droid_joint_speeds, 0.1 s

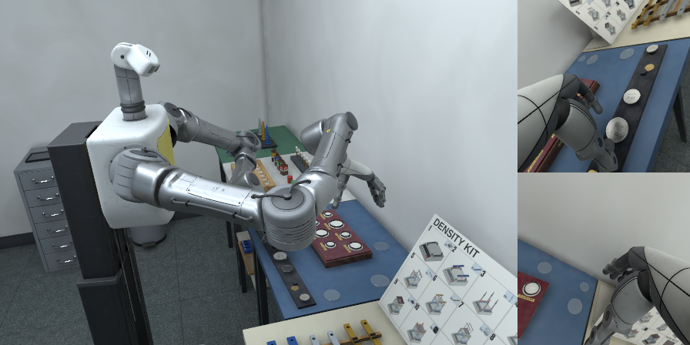R joints 72 50 -52 103 -125 87 -119, 647 -116 273, 0 0 -100, 100 0 0, 104, tips 9 -10 133, 25 112 135, 7 113 135, -11 113 131. L joints 48 43 -91 134 6 -76 84, 438 31 51, 1 -5 -100, -89 46 -3, 29, tips 15 -19 122, 16 -82 124, 7 -47 80, -11 -43 71. Torso joints 775. Base. Camera 335 -1167 851, 4 91 -40, 100 -7 -6

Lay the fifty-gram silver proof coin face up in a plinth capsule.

[0.00, 0.00, 0.00, 0.00, 0.00, 0.00, 0.00, 0.00, 0.000, 0.000, 0.000, 0.000, 0.000, 0.000, 0.000, 0.000, 0.000, 0.000, 0.000, 0.000, -0.09, -0.09, -0.04, -0.16, -0.11, 0.06, -0.01, 0.73, 0.000, 0.000, 0.000, 0.000, 0.000, 0.000, 0.000, 0.000, 0.000, 0.000, 0.000, 0.000, 0.000, 0.000, 0.000, 0.00]
